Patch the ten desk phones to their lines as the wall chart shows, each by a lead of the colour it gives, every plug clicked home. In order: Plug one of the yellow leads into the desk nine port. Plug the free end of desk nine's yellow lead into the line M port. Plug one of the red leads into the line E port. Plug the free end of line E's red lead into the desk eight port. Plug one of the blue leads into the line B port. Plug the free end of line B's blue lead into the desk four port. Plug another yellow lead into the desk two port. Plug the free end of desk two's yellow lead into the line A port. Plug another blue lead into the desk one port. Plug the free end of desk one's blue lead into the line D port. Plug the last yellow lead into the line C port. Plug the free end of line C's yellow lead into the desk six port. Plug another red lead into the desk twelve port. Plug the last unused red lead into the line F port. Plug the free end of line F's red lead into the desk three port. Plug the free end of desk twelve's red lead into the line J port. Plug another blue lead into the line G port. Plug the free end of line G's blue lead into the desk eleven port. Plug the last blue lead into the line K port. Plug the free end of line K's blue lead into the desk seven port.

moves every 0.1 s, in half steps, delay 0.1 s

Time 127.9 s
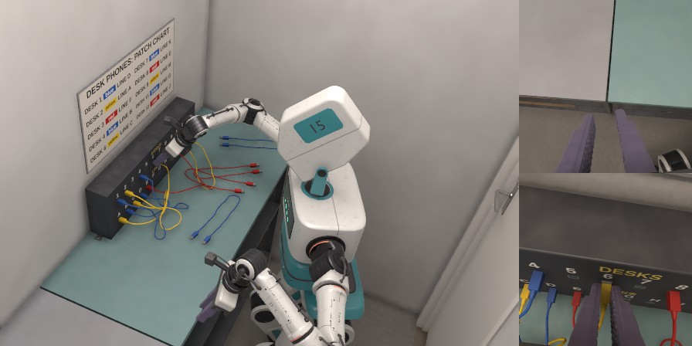C541 R446829628447582521537500593013e528792669 L499814461460591507517500599028e578788415

R480500509
hold
hold
R491500504501500506510
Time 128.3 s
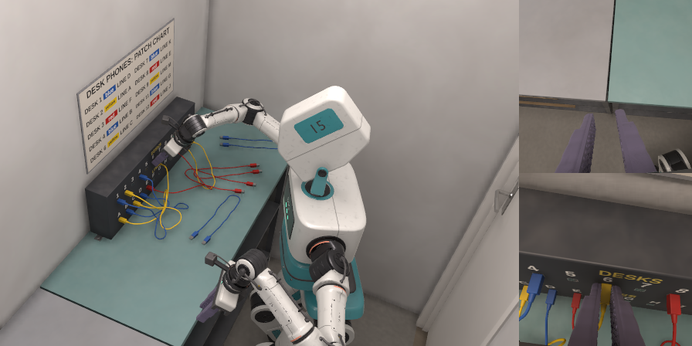C541 R446828628448583521537500593013e528792669 L500814461460591507517500599028e578788415

R500500500501500506515
R502500500
hold
hold
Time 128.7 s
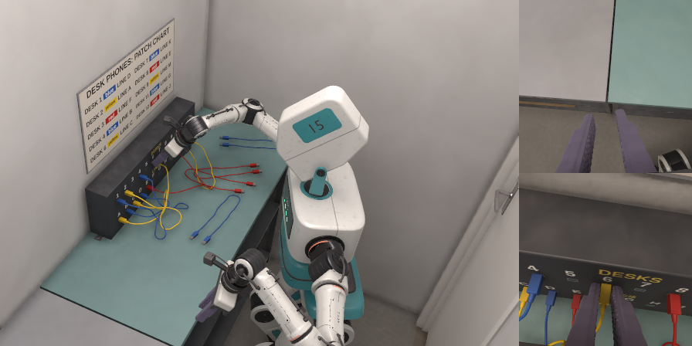C541 R446828628446582521537500593027e528792670 L499814461460591507517500599028e578788415

R502498498
R511482494
R522462490500496500500
R535456488500480500500
